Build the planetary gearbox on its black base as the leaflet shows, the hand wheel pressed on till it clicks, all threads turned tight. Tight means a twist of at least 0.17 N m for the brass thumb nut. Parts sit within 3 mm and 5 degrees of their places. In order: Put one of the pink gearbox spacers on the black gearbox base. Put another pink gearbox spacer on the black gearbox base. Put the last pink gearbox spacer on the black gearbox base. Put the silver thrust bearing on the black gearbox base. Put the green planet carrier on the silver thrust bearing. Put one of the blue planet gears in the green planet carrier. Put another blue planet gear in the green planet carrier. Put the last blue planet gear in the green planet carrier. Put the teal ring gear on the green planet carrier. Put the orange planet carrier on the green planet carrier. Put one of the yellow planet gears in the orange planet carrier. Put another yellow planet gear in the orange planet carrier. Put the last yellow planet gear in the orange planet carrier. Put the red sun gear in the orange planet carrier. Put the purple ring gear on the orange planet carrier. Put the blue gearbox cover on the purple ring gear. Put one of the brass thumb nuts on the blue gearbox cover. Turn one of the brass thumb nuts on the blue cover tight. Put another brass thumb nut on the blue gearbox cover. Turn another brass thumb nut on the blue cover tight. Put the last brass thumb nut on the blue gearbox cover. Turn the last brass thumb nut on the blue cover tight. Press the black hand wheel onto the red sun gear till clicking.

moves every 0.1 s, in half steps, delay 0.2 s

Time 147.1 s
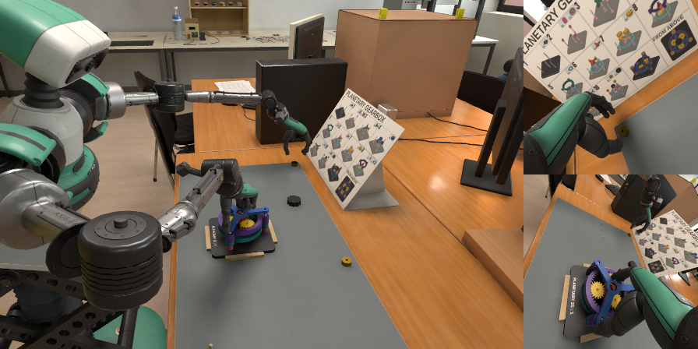C529 R485639439498600498534502594088t515498624i524601625m506601625r490543556l478542551e458578336 L533645553500600502401500484048t515484624i524422625m506422625r490459566l479461559e427589537

hold
hold
hold
R500498500
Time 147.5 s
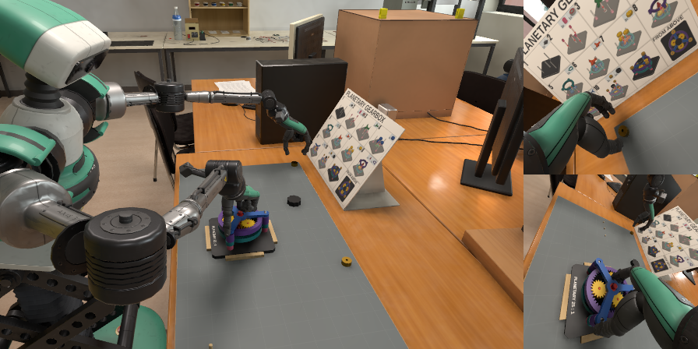C529 R485641439496600497534504594088t515498624i524601625m507601625r490543556l478542551e459578337 L533645553500600502401500484048t515484624i524422625m506422625r490459566l479461559e427590537

R500490500
R500490500
hold
hold
hold
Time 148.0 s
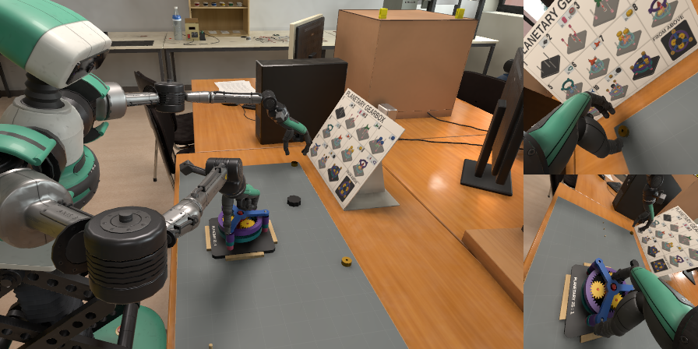C529 R485640439496600497534505594088t515498624i524601625m507601625r490543556l478542551e459577337 L533645553499600502401500484048t515484624i524422625m506422625r490459566l479461559e427590537

hold
R498502501497500497500
R498504501495500493500
R497508499495500493500
R497510499498500494500
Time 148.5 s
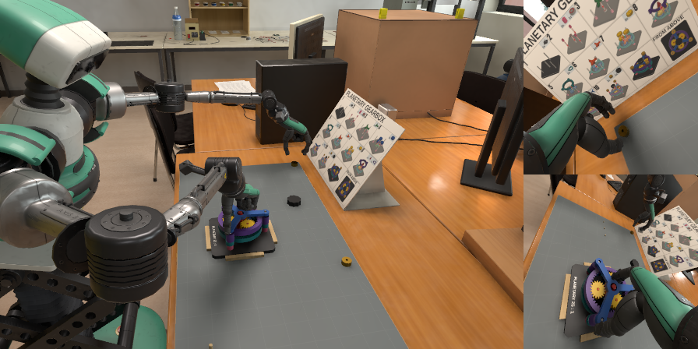C529 R485640439497600495534506594088t515498624i524601625m507601625r490543556l478542551e459577337 L533645553499600502401500484048t515484624i524422625m506422625r490459566l479461559e427590537

R497508499498500496500
hold
hold
R499498498
